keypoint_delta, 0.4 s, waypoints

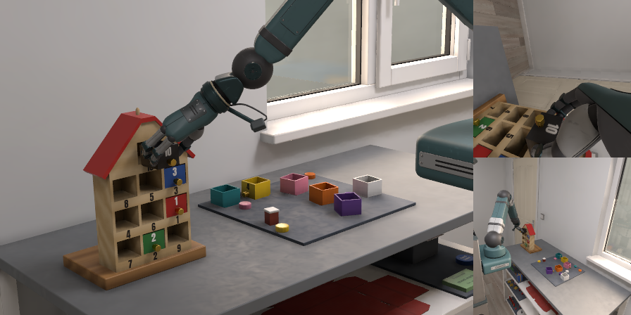R -145 378 1438, -45 73 51, -73 3 -69, 47, tips 15 15 124, 21 77 126, 4 77 125. Base. Camera 638, -1 26 97, 100 3 0

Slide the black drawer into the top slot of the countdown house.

R492501507490499492511498511t501514498i500491499m500495499 B500500500
